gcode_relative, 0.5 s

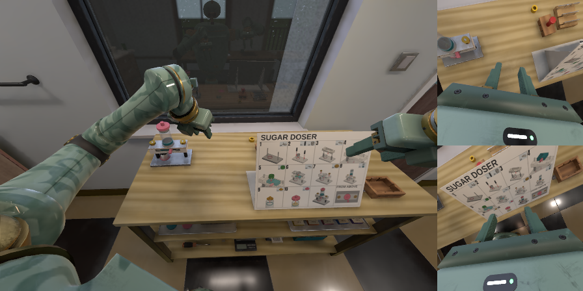R 479 -193 346, 48 10 -87, 18 -98 -1, 60. L 485 221 284, 50 -4 -86, -6 -100 1, 36. Base. Camera 148 31 571, 69 28 -67, 37 -93 0

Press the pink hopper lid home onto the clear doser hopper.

T2 G91 G1 X-4.7 Y-19.5 Z2.3 A-0.1 B-0.3 C-4.5 S36.2
